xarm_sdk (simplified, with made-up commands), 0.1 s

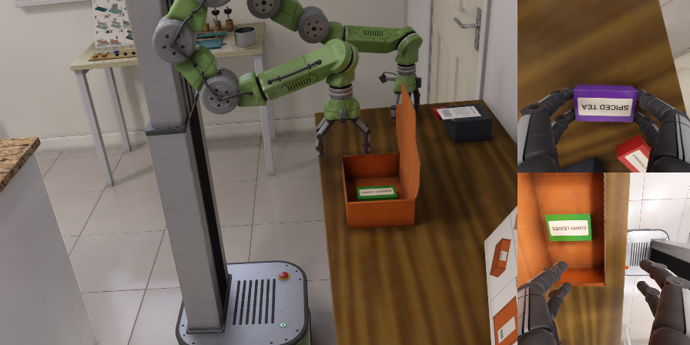R 364 -173 128, 0 0 -100, -100 0 0, 105, tips 19 -60 147, 18 61 146, -18 60 147, -18 -60 147. L 601 245 18, 0 0 -100, 48 88 0, 80, tips 19 50 147, 18 -46 147, -18 -46 146, -18 49 146. Base. Camera 281 -1566 849, -9 87 -49, 99 5 -11
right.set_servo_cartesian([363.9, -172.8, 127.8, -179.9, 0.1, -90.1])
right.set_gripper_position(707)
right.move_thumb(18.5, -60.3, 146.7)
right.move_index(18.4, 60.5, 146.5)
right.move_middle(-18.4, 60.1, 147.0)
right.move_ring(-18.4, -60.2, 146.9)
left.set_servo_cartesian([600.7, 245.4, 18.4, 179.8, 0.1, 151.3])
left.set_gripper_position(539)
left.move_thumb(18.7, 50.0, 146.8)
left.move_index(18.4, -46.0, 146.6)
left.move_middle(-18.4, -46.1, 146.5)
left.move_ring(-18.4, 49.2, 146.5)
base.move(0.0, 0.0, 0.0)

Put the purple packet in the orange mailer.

right.set_gripper_position(709)
right.move_thumb(18.5, -60.5, 146.7)
right.move_index(18.4, 60.8, 147.1)
right.move_middle(-18.4, 60.4, 146.9)
right.move_ring(-18.4, -60.6, 146.9)
left.set_servo_cartesian([600.9, 245.2, 26.0, 179.8, 0.1, 151.3])
left.set_gripper_position(439)
left.move_thumb(18.7, 44.8, 146.8)
left.move_index(18.4, -35.0, 146.6)
left.move_middle(-18.4, -32.8, 145.5)
left.move_ring(-18.4, 33.1, 145.5)
